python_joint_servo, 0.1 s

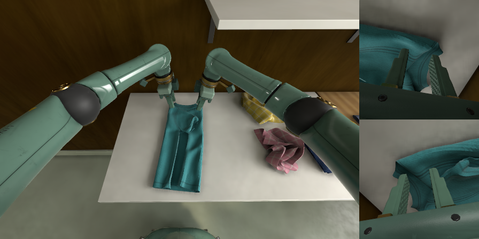R joints 81 15 -68 61 103 -103 -10, 625 -85 806, 1 18 -98, -99 11 1, 31. L joints 87 2 -76 41 109 -98 -30, 640 34 807, -2 -19 -98, 99 -11 0, 31. Torso joints 237. Base. Head 0 52. Camera 186 0 1264, 61 0 -79, 0 -100 0
right.servo_j([1.406, 0.254, -1.188, 1.058, 1.801, -1.795, -0.182])
right.gripper.move(0.031)
left.servo_j([1.513, 0.040, -1.322, 0.722, 1.896, -1.706, -0.519])
left.gripper.move(0.031)
torso.move(0.237)
base.move(0.000, 0.000, 0.000)
head.move(0.001, 0.909)

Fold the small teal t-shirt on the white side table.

right.servo_j([1.417, 0.205, -1.193, 0.962, 1.776, -1.790, -0.225])
left.servo_j([1.524, -0.030, -1.328, 0.587, 1.868, -1.695, -0.581])
